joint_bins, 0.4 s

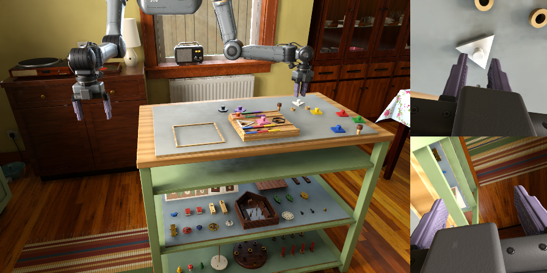R joints 30 2 3 69 0 -98 -3, 596 -277 146, 0 0 -100, 0 -100 0, 94. L joints 4 8 69 86 -4 -95 -54, 205 657 69, 1 -1 -100, 21 -98 1, 31. Torso joints 649. Base. Camera 1576 74 542, -89 5 -45, 6 100 -1

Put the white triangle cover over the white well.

128 128 128 128 128 128 128 255 128 129 128 123 128 132 128 83 128 128 128 128
